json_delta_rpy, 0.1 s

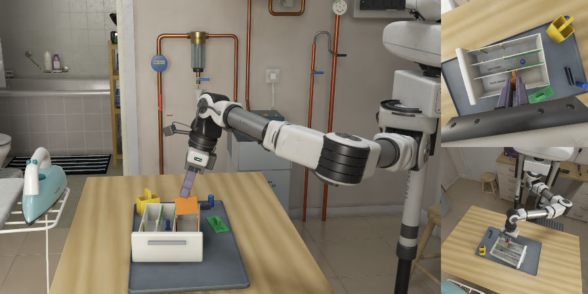R 777 -41 123, 31 -3 -95, -10 -99 0, 8. Camera 850 1208 604, -12 -95 -28, -99 12 1

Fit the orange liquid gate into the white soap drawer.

{"arm": {"position": {"x": 0.5, "y": -0.3, "z": -1.6}, "grip": 0.05}}
